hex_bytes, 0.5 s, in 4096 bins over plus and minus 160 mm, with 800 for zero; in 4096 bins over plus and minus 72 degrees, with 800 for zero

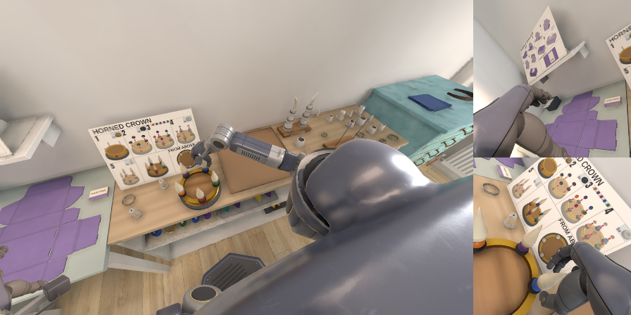R -150 573 423, 0 100 0, -85 0 53, 39, tips 15 20 124, 23 73 125, 6 74 125, -10 40 66, -22 39 60. L -484 433 21, -46 83 33, 67 56 -49, 96, tips 15 12 123, 21 -106 124, 4 -106 125, -13 -107 122, -28 -104 102. Base. Head -37 52. Camera 697, 0 79 62, 100 0 0

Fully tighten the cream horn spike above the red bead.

93273B46E7FC80076397C800800800800800800800800800800800800800800800800800800800800800000800800800800800800800800800800800800800800800800800800800800
